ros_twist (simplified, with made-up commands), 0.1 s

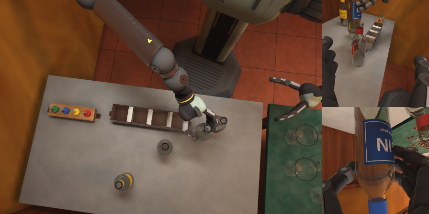R 569 78 275, 38 66 -64, -87 50 0, 56, tips 0 -38 144, 23 33 146, 0 36 146, -23 30 146. L 343 287 254, 47 -85 -22, -86 -50 9, 126, tips 0 76 145, 23 -74 147, 0 -74 147, -23 -74 147. Base. Camera 718 -20 1169, -18 -8 -98, -41 91 0

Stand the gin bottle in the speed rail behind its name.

right_twist: {linear: {x: -0.059, y: -0.193, z: -0.112}, angular: {x: -0.02, y: 0.04, z: 0.23}}
right_gripper: {position: 0.041}
right_thumb: {thumb_x: 0.000, thumb_y: 0.000, thumb_z: 0.000}
right_index: {index_x: 0.000, index_y: 0.000, index_z: 0.000}
right_middle: {middle_x: 0.000, middle_y: 0.000, middle_z: 0.000}
right_ring: {ring_x: 0.000, ring_y: 0.000, ring_z: 0.000}
left_twist: {linear: {x: 0.000, y: 0.000, z: 0.000}, angular: {x: 0.00, y: 0.00, z: 0.00}}
left_gripper: {position: 0.126}
left_thumb: {thumb_x: 0.000, thumb_y: 0.000, thumb_z: 0.000}
left_index: {index_x: 0.000, index_y: 0.000, index_z: 0.000}
left_middle: {middle_x: 0.000, middle_y: 0.000, middle_z: 0.000}
left_ring: {ring_x: 0.000, ring_y: 0.000, ring_z: 0.000}
cmd_vel: {linear: {x: 0.000, y: 0.000}, angular: {z: 0.00}}
